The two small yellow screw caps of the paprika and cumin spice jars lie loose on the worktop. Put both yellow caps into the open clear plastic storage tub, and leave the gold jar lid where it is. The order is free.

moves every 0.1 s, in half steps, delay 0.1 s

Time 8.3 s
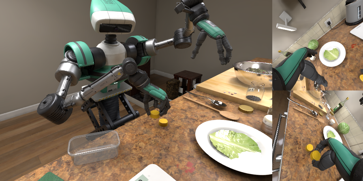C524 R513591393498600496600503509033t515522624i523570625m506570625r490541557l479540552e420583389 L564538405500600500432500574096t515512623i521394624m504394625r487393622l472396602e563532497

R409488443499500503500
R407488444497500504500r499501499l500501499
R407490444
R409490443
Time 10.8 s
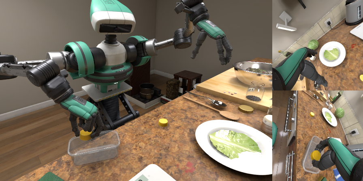C524 R456588358491599490599510508033t515522624i523570625m506569625r490543556l478542551e368545405 L564538405500600500432500574096t515512623i521394624m504394625r487393622l472396602e563532496

R501548497
R500558500499502498500
R500556500
R500544500
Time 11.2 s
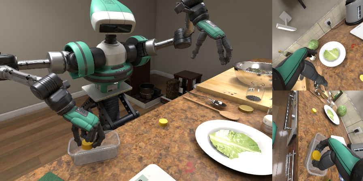C524 R456599358491599490599510508033t515522624i523570625m506569625r490543556l478542551e368545405 L564538405500600500432500574096t515512623i521394624m504394625r487393622l472396602e563532496

R500530500
R500516500500500500500
R501506502
R501502502
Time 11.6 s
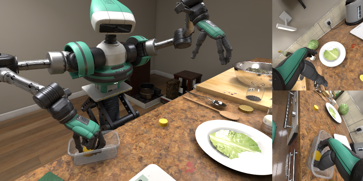C524 R456604358491599490599509508033t515522624i523570625m506569625r490543556l478542551e368546405 L564538405500600500432500574096t515512623i521394624m504394625r487393622l472396602e563532496

hold
hold
Rt500507499i500497500m500498500
Rt500502500i500499500m500499500
